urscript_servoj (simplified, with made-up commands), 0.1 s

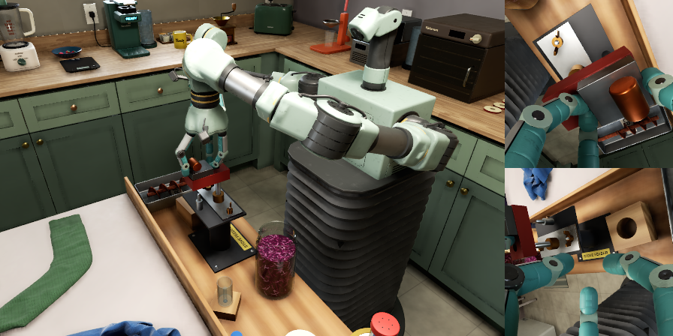R joints 87 60 -46 122 -111 104 -7, 450 -212 280, 41 50 -76, -62 -46 -64, 32, tips 0 -24 147, 20 12 146, -21 12 146. L joints 111 3 -82 65 -126 135 15, 524 -24 267, 0 0 -100, 100 0 0, 30, tips 0 58 146, 4 -4 147, -5 -4 147. Torso joints 280. Base. Camera 841 647 725, -46 -71 -54, -84 54 1
right: servoj([1.5139, 1.0555, -0.8053, 2.1366, -1.9402, 1.8114, -0.1244])
right: rq_move(198)
right: set_thumb([0.000, -0.024, 0.147])
right: set_index([0.020, 0.012, 0.146])
right: set_middle([-0.021, 0.012, 0.146])
left: servoj([1.9326, 0.0528, -1.4288, 1.1305, -2.1907, 2.3636, 0.2606])
left: rq_move(200)
left: set_thumb([0.000, 0.058, 0.146])
left: set_index([0.004, -0.004, 0.147])
left: set_middle([-0.005, -0.004, 0.147])
set_torso([0.280])
set_base([0.000, 0.000, 0.0000])

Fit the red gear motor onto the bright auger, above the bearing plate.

right: rq_move(197)
right: set_thumb([0.000, -0.025, 0.146])
left: servoj([1.9290, 0.0576, -1.4252, 1.1442, -2.1929, 2.3613, 0.2703])
left: rq_move(176)
left: set_thumb([0.000, 0.018, 0.138])
left: set_index([-0.031, 0.018, 0.109])
left: set_middle([0.031, 0.018, 0.109])
set_base([0.000, 0.000, 0.0003])
